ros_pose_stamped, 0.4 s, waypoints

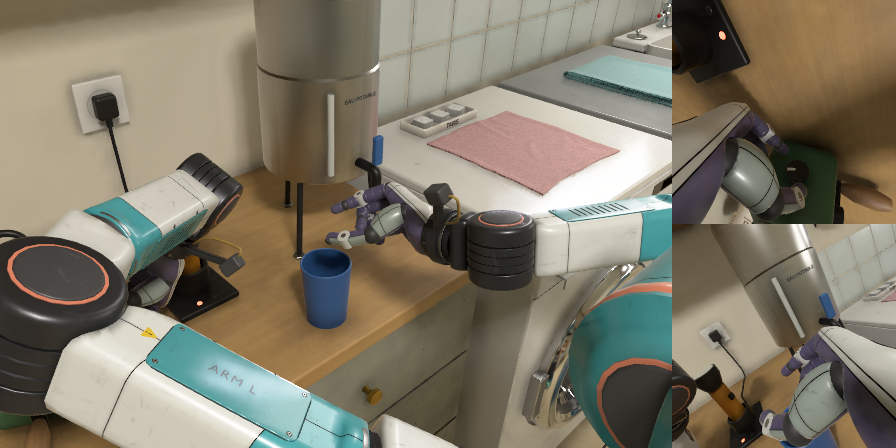R 490 313 169, 6 93 -36, 99 -2 11, 26, tips 15 17 122, 15 78 123, 7 37 87, -8 31 78, -18 32 70. L 369 593 65, -73 56 -38, -58 -22 78, 20, tips 15 -19 122, 16 -74 123, 7 -36 87, -9 -31 78, -18 -32 71. Camera -166 275 581, 84 5 -53, 6 -100 0
right_pose: {position: {x: 0.4897, y: 0.3129, z: 0.1695}, orientation: {x: -0.566, y: -0.599, z: -0.435, w: 0.363}}
right_gripper: {position: 0.0257}
right_thumb: {thumb_x: 0.0153, thumb_y: 0.0166, thumb_z: 0.1220}
right_index: {index_x: 0.0147, index_y: 0.0781, index_z: 0.1230}
right_middle: {middle_x: 0.0066, middle_y: 0.0366, middle_z: 0.0872}
right_ring: {ring_x: -0.0085, ring_y: 0.0312, ring_z: 0.0781}
right_little: {little_x: -0.0182, little_y: 0.0320, little_z: 0.0704}
left_pose: {position: {x: 0.3687, y: 0.5934, z: 0.0653}, orientation: {x: 0.559, y: -0.616, z: -0.547, w: 0.099}}
left_gripper: {position: 0.0204}
left_thumb: {thumb_x: 0.0152, thumb_y: -0.0195, thumb_z: 0.1219}
left_index: {index_x: 0.0156, index_y: -0.0738, index_z: 0.1231}
left_middle: {middle_x: 0.0066, middle_y: -0.0360, middle_z: 0.0871}
left_ring: {ring_x: -0.0086, ring_y: -0.0313, ring_z: 0.0782}
left_little: {little_x: -0.0183, little_y: -0.0317, little_z: 0.0706}

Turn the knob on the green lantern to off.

right_pose: {position: {x: 0.4904, y: 0.3137, z: 0.1696}, orientation: {x: -0.569, y: -0.599, z: -0.431, w: 0.362}}
right_thumb: {thumb_x: 0.0157, thumb_y: 0.0173, thumb_z: 0.1212}
right_index: {index_x: 0.0155, index_y: 0.0778, index_z: 0.1230}
right_middle: {middle_x: 0.0068, middle_y: 0.0362, middle_z: 0.0869}
right_ring: {ring_x: -0.0087, ring_y: 0.0309, ring_z: 0.0765}
right_little: {little_x: -0.0181, little_y: 0.0323, little_z: 0.0706}
left_pose: {position: {x: 0.3583, y: 0.6013, z: 0.0607}, orientation: {x: 0.556, y: -0.618, z: -0.546, w: 0.104}}
left_gripper: {position: 0.0178}
left_thumb: {thumb_x: 0.0151, thumb_y: -0.0205, thumb_z: 0.1219}
left_index: {index_x: 0.0156, index_y: -0.0730, index_z: 0.1231}
left_middle: {middle_x: 0.0061, middle_y: -0.0362, middle_z: 0.0870}
left_ring: {ring_x: -0.0087, ring_y: -0.0311, ring_z: 0.0766}
left_little: {little_x: -0.0177, little_y: -0.0320, little_z: 0.0710}
